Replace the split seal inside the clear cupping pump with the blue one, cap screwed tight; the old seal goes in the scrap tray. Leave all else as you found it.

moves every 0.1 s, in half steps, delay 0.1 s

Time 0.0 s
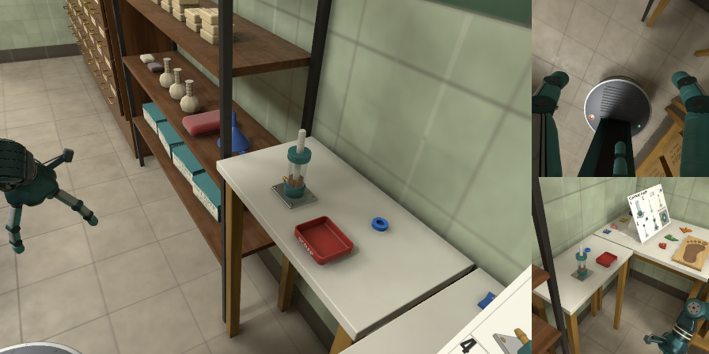C536 R395640397506599516549511414148t500416653i573542653m427542653e348557345

hold
R504488504502502500500
R512468507506506498500
R521444515508510495500
R527424518512514495500
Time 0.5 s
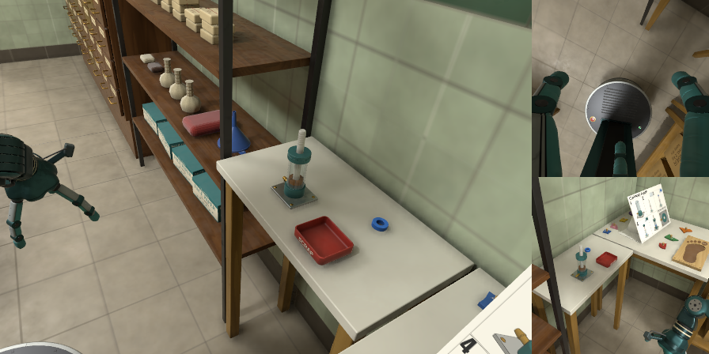C536 R398634399508598519546513412148t500416653i573542653m427542653e346557344

R531412522514518495500
R536406524514518495500
R536406526514518493500
R536406524516518493500
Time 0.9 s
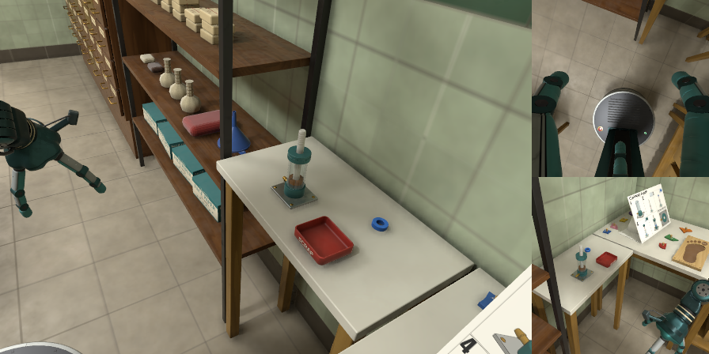C536 R406612405516595528534521408148t500416653i573542653m427542653e344556343

R534406524516518493500
R534406526516518493500
R536406526514518493500
R536406526514518493500
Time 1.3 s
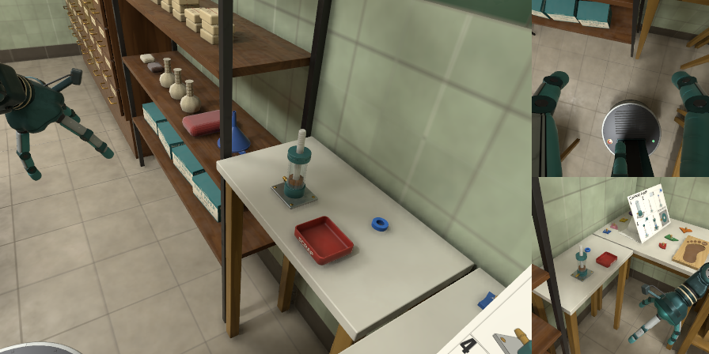C536 R412595409523591534524529407148t500416653i573542653m427542653e345556343

R536406524516518495500
R536408524516518495500
R534408524514518493500
R532412524514518493500
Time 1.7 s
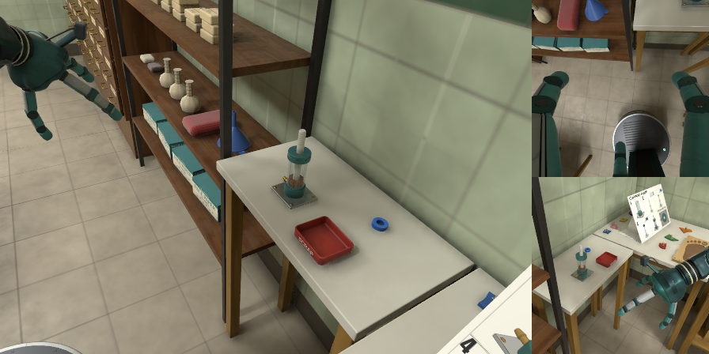C536 R420575415532586540513538408148t500416653i573542653m427542653e351557346

R527424520512514493500
R521444515510510495500
R513466509506506498500
R506486504
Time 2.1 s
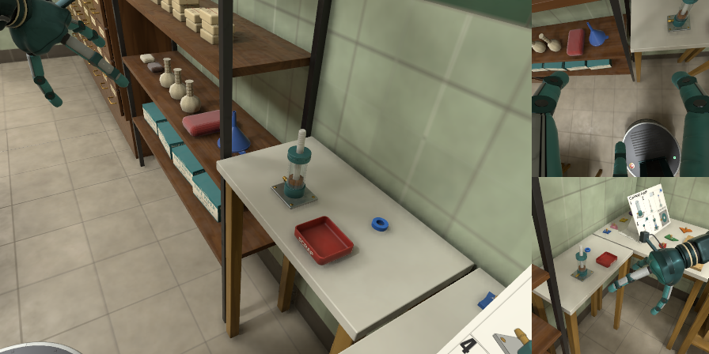C536 R425562418538582543507544410148t500416653i573542653m427542653e356558349

hold
hold
B501500499
B506500495
B516500486
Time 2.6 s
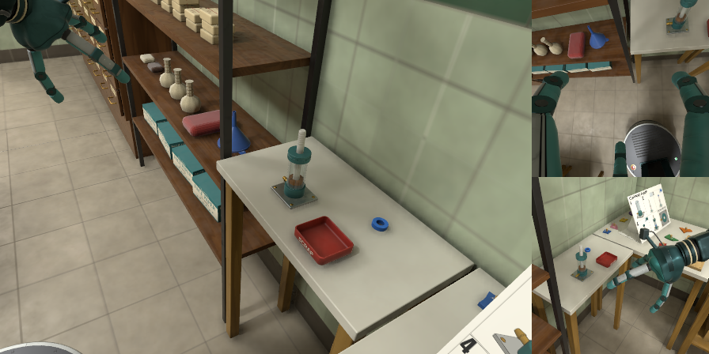C536 R425562418538582543507544410148t500416653i573542653m427542653e357558350

B528499476
B539499467
B548498461
B556498454
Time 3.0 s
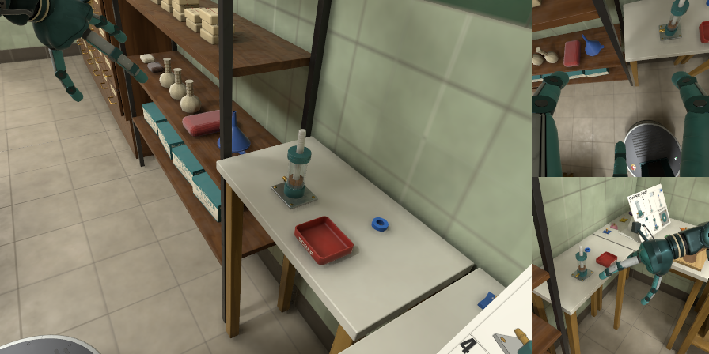C536 R439562421541582540500544410148t500416653i573542653m427542653e368558359

R506502502500502500500 B562497449
B567497445
B568496443
B569496443
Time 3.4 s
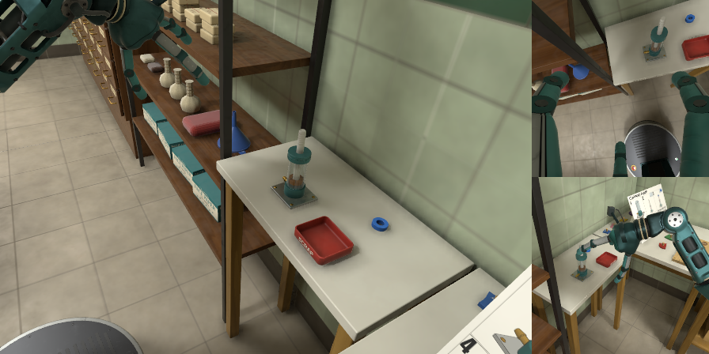C536 R470562425547582533486544411148t500416653i573542653m427542653e391558375

B568496444
B565497448
B559497451
B552498457
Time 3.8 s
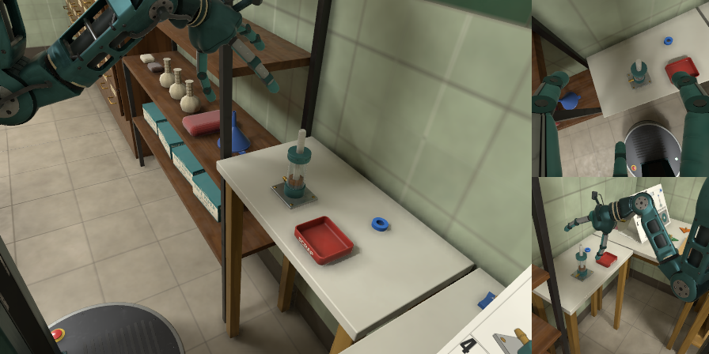C536 R504562423552582525471544415148t500416653i573542653m427542653e416558386

B544498464
B534499472
B523499481
B512499491
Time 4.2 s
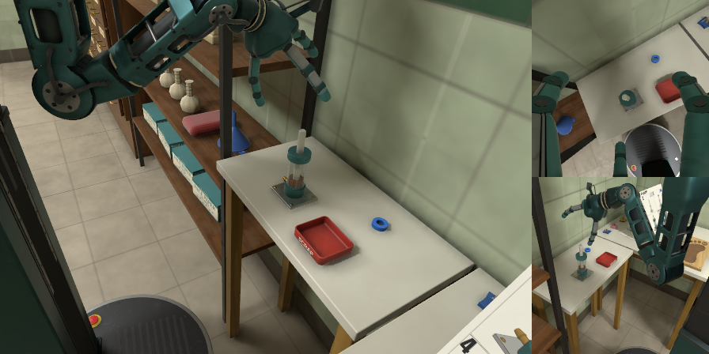C536 R525563419554582519462544418148t500416653i573542653m427542653e431558391

R492496501
hold
hold
hold
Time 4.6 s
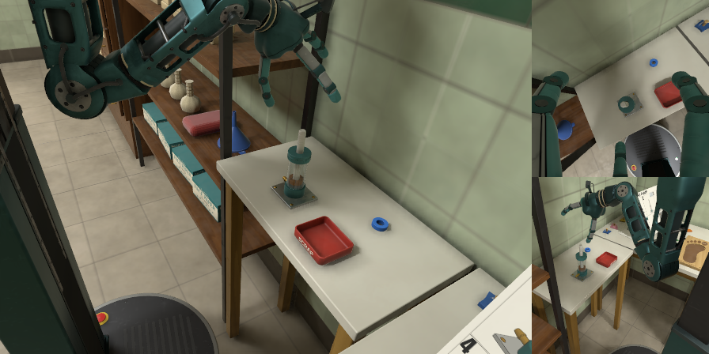C536 R525562419554582519462544418148t500416653i573542653m427542653e432558391

hold
hold
hold
hold
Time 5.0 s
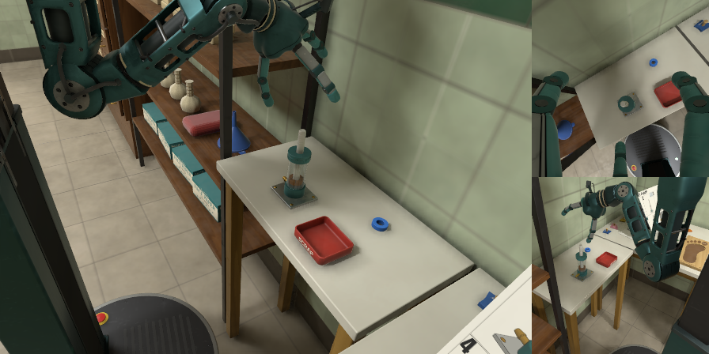C536 R526562419554582519462544418148t500416653i573542653m427542653e432558391

B500500500
R500506500
R502520500e498518500
R500536500e500536500
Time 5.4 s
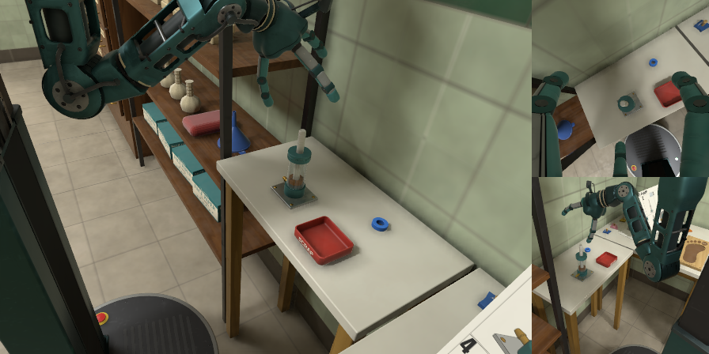C536 R525564419554582519462544419148t500416653i573542653m427542653e431559391

R500544500e502546500
R500538500e504544500
R500526500e504532500
hold
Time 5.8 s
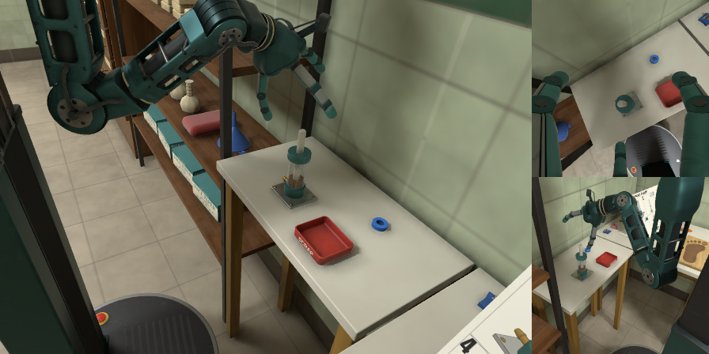C536 R525571419554582519462544418148t500416653i573542653m427542653e432568391

hold
hold
hold
hold
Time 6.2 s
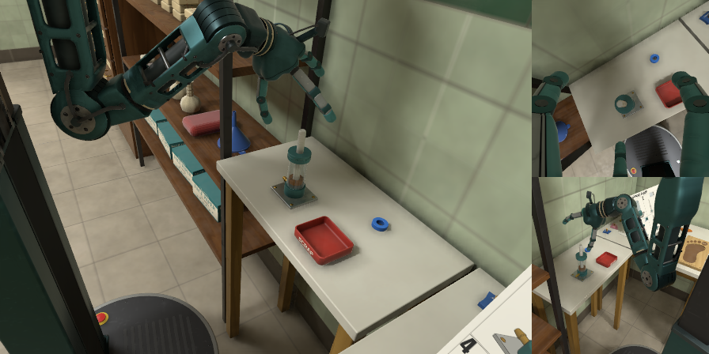C536 R525572419554582519462544418148t500416653i573542653m427542653e432568391

R502512504499508512500t500504500i496498500m504498500
R505522508497514522500t500510500i492495500m508495500
R507526510496518528500t500512500i490494500m510494500
R509528509496518528500t500510500i491495500m509495500
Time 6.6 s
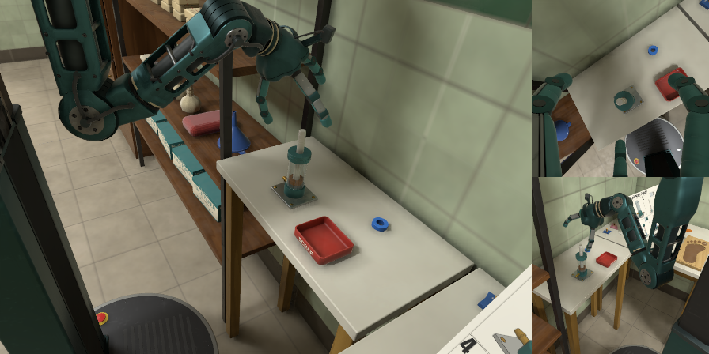C536 R526576420544589513450537421133t500425653i565538653m435538653e437568391

R509528509496520528500t500507500i491495500m509495500
R507526508496520528500t500505500i491495500m509495500
R505526508498518528500t500505500i491495500m509495500
R507528508498518528500t500506500i491495500m509495500
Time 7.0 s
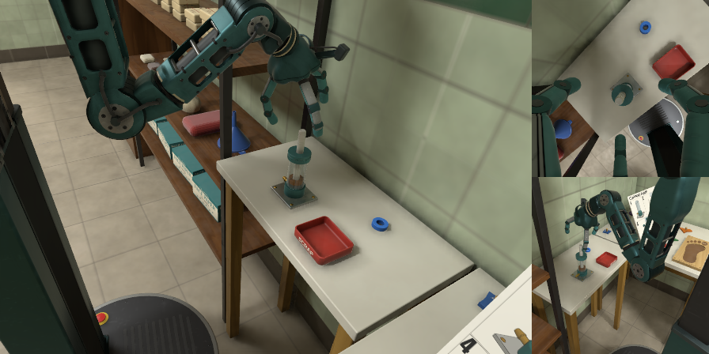C536 R527583422524597506432521430109t500434653i553531653m447531653e447568393

R507528508496518528500t500507500i490494500m510494500
R507528510496518526500t500508500i490494500m510494500
R507528510496518526500t500508500i490494500m510494500
R506524506498516524500t500508500i496498500m504498500
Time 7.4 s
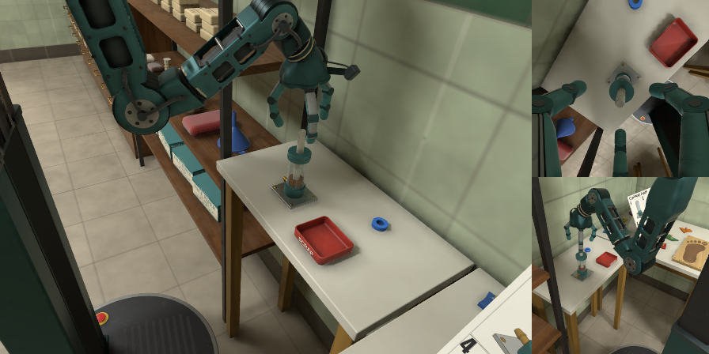C536 R528589423505600500421504439085t500444653i542524653m458524653e455566396

R504514504499510516500t500508500i496497500m504497500
Rt500508500i496498500m504498500
Ri499500500m501500500
Rt500507499i489494498m511494498
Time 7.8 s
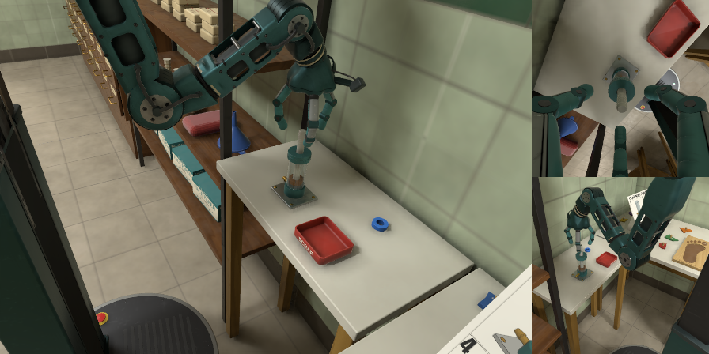C536 R528590423500600500419500442075t500452653i539522653m461522653e459565397

Rt500502500i499499500m501499500
R500504500t500504499i495497499m505497499
R500520500t500502500i503502500m497502500
R498538498
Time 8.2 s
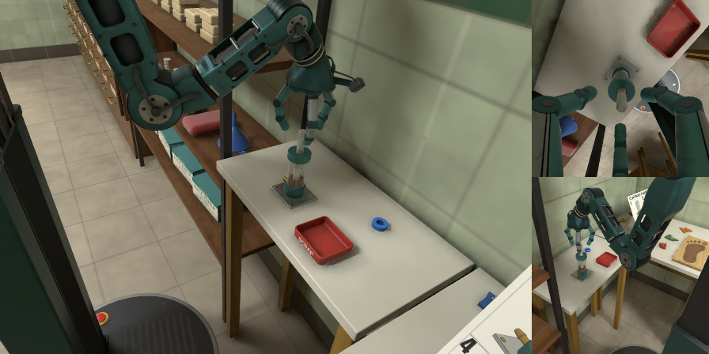C536 R528592423500600500419500442066t500456652i535520652m465520652e458565397

R498550498
R498552500
R498550500
R500540500
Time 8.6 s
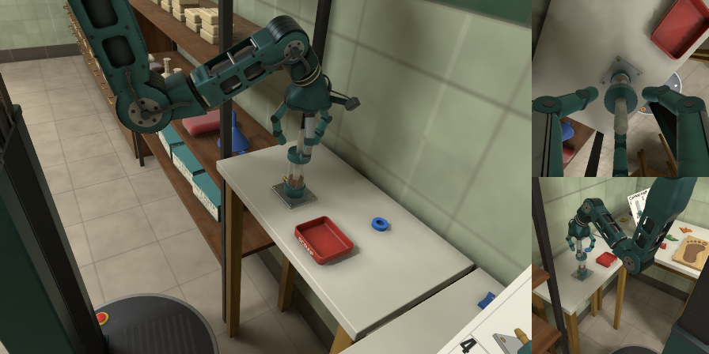C536 R527603423500600500419500442069t500457652i537521652m463521652e453566396

R502522500
R500508500
hold
hold
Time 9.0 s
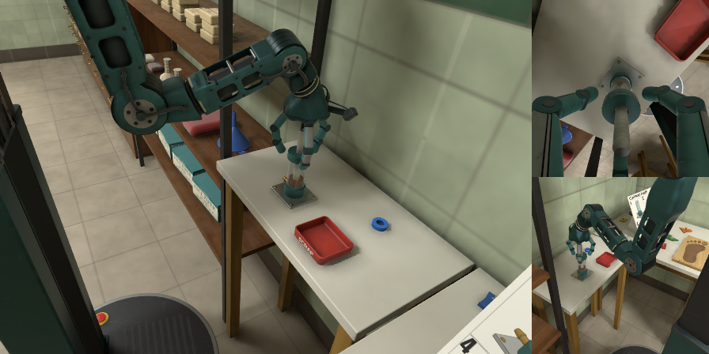C536 R527605423500600500419500442069t500457652i537521652m463521652e452567396

Rt500503500i498499500m502499500
Ri497498500m503498500
Rt500512497i485491496m515491496
Rt500503500i497499500m503499500
Rt500509498i489494497m511494497
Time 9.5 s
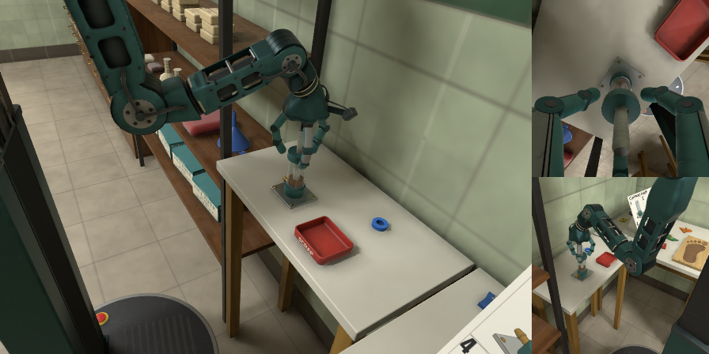C536 R527605423500600500419500442051t500465651i529517651m472516650e452567396

Rt500496501i505503502m495503502
R500500500t500500501i503502502m499500502
Ri501501501
Rt500511498i485492496m514492496
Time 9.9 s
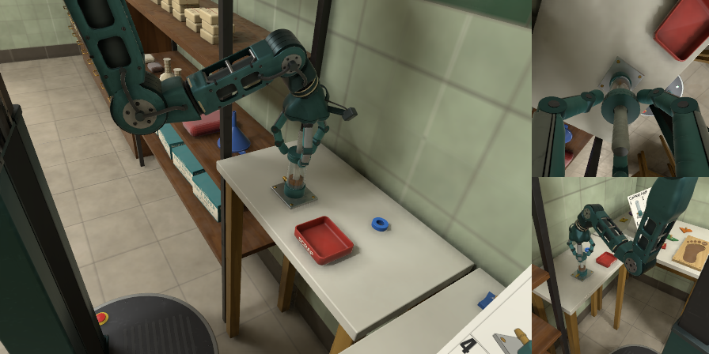C536 R527605423500600500419500442055t500464652i532518652m470518653e452567396

Rt500522492i471483487m527484487
Rt500502501i501501501m499500501
Rt500507498i490494496m511494496
Rt500517494i477487490m523487490
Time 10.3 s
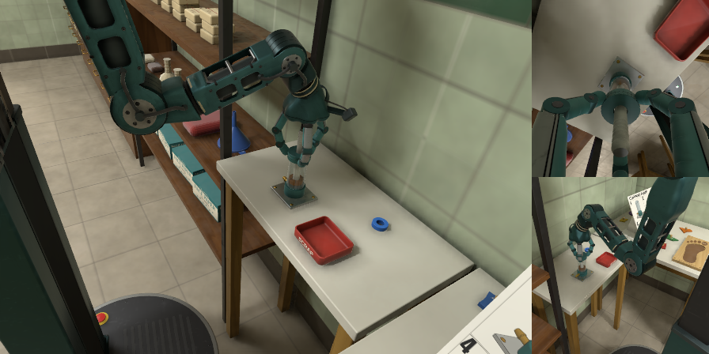C536 R527605423500600500419500442047t500468652i528516652m473516652e452567396

Rt500524490i470482484m531482483
R500500500500494500500t500521491i472484486m528484485
R500500500500456500500t500519492i475485488m525486487
R500500500500414500500t500518493i476486489m523487488
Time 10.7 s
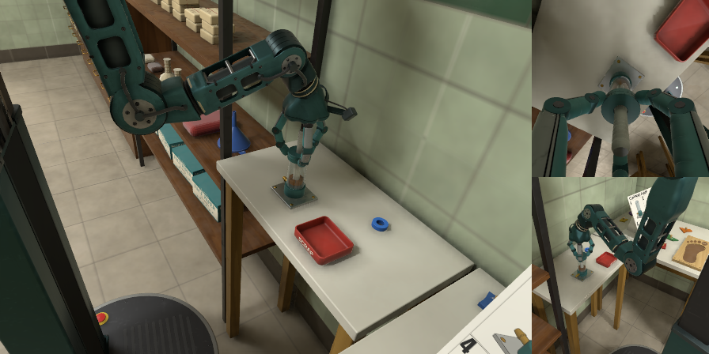C536 R527605423500600500426500433045t500469652i528516652m474515652e453566395

R502500500500394500500t500517493i477487489m522487489
R502500498502396500500t500513496i483490493m517490493
R502502494510432497500t500504499i494496498m506497498
R499504488520474495500t500499500i501500500m499500500
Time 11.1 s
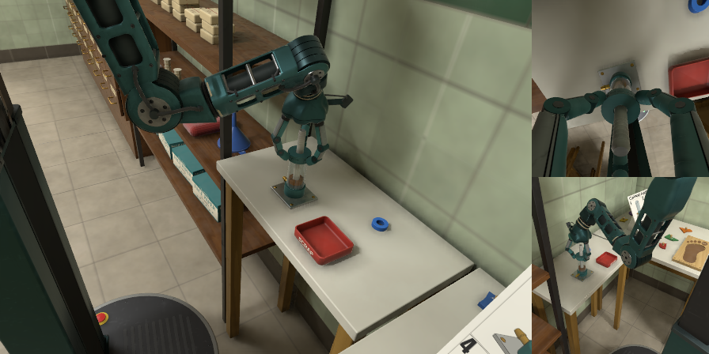C536 R527605423501600503483503401046t500468652i528516652m474515652e461565395

R499508482524496496500t500499500i501501500
R499512480526500496500t500500499i502501500m499501500
R499514480528502496500t500501499i503501500m498501500
R493516478526502496500t500499499i505503500m494504500
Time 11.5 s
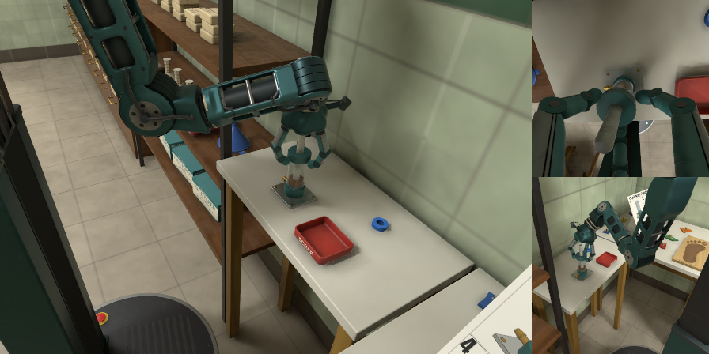C536 R527607421504597524486525404055t500459653i530517652m472516652e457566391

R476512471516502499500t500494499i510506500m489506500
R460508467t500495499i509505501m490506501
R458504463t500500499
R467500460
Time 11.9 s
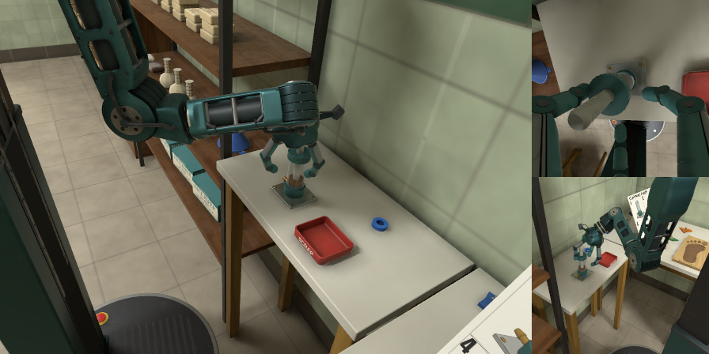C536 R521608416504596529487530405078t500446652i539522652m462522653e451567390

R489500455t500508499m498501500
R511500453t500509499
R533500460t500508500
R552500471t500506500
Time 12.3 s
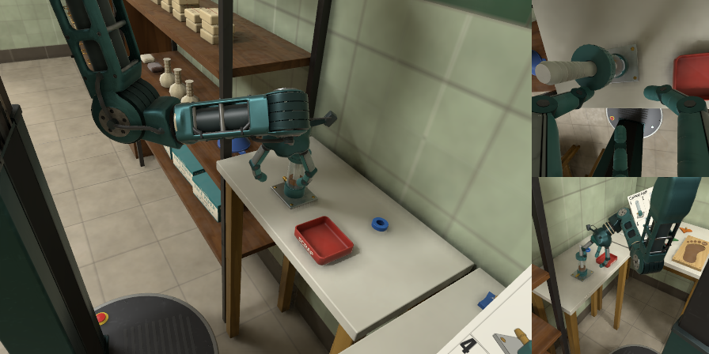C536 R519608408503595530489530405073t500456651i539523653m460523653e452567388

R567502486
R563504506t500494502
R546504523t500491502
R528504536t500489502
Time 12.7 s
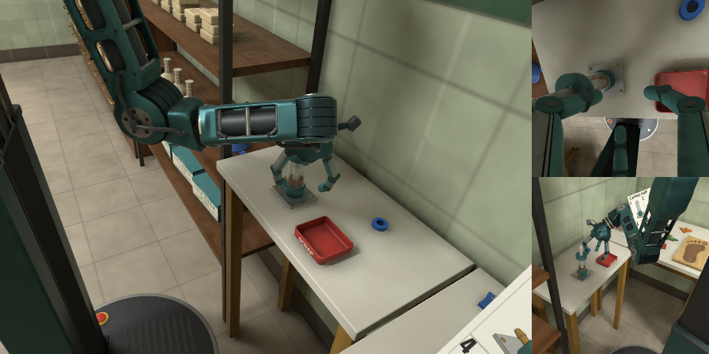C536 R532608408505595529486530406070t500462651i539523653m460523653e461564386

R505502542t500488502
R485502543t500488502
R464502538t500489501
R448502527
